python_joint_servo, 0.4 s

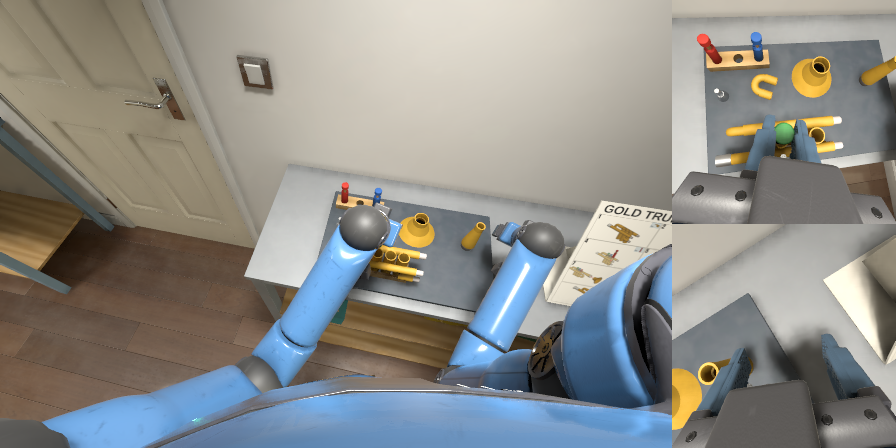R joints 44 -2 115 0 -78 0, 413 -532 129, 42 -40 -82, -69 -72 0, 80. L joints -49 16 111 -7 -91 10, 454 -178 226, 47 -36 -81, -60 -80 0, 21. Torso joints 719. Base. Camera 98 -11 831, 53 -9 -84, -16 -99 0
right.servo_j([0.761, -0.034, 2.014, 0.002, -1.366, 0.004])
right.gripper.move(0.080)
left.servo_j([-0.862, 0.284, 1.930, -0.127, -1.592, 0.173])
left.gripper.move(0.021)
torso.move(0.719)
base.move(0.000, 0.000, 0.000)

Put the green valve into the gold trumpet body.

right.servo_j([0.761, -0.035, 2.014, 0.002, -1.366, 0.003])
left.servo_j([-0.880, 0.263, 1.934, -0.129, -1.599, 0.183])
left.gripper.move(0.015)
